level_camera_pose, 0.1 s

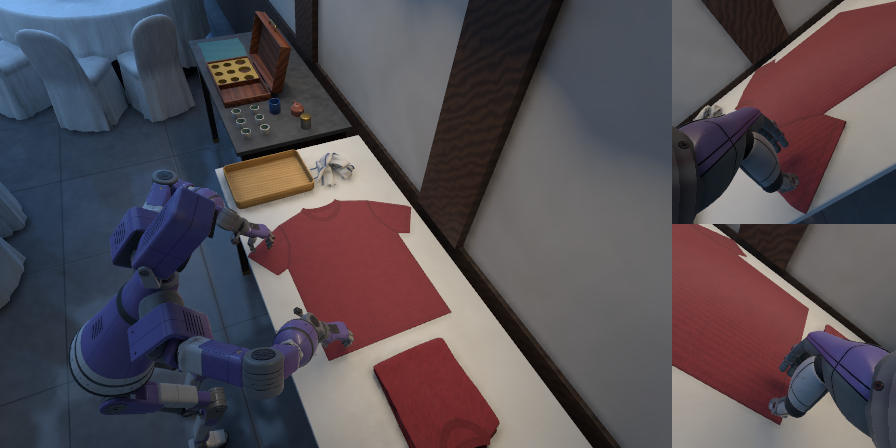R 48 1363 682, 0 100 1, 92 0 39, 44, tips 15 17 124, 21 76 125, 4 76 125, -12 77 122. L -242 1363 1076, 0 100 0, -92 0 -39, 43, tips 15 -18 125, 21 -76 125, 4 -76 125, -12 -77 122. Base. Camera 1416, 3 75 66, 100 -4 0
R512841420500600501592500539044t500500500i500500500m500500500r500500500 L440841519500600500408500461043t500500500i500500500m500500500r500500500 B500500500

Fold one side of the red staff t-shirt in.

R515841422500600501592500539044 L444841526500600500408500461043i500500501m500499500
